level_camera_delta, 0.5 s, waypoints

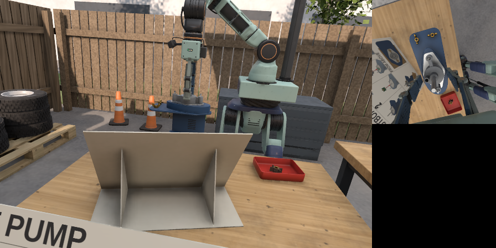R 23 177 867, 0 100 0, 17 0 99, 74. Base. Camera 479, 2 33 94, 100 -7 0

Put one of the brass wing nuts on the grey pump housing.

R446468504500501500460 B500500500
